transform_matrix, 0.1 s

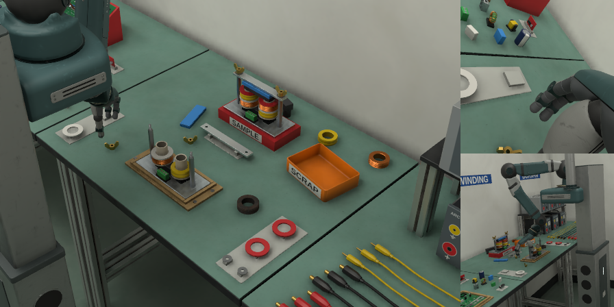R 270 213 82, -2 6 -100, 79 61 2, 61, tips 16 9 125, 24 85 125, 6 85 125. Base. Camera -419 -1095 1136, 50 60 -62, 76 -65 -1
matrix: -0.609 0.793 -0.018 0.270 0.791 0.609 0.060 0.213 0.058 0.022 -0.998 0.082; gripper: 0.061; thumb: 0.016 0.009 0.125; index: 0.024 0.085 0.125; middle: 0.006 0.085 0.125
base: 0.000 0.000 0.000

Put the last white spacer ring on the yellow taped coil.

matrix: -0.726 0.688 -0.011 0.256 0.687 0.726 0.034 0.252 0.031 0.017 -0.999 0.073; thumb: 0.015 0.008 0.125; middle: 0.006 0.086 0.125
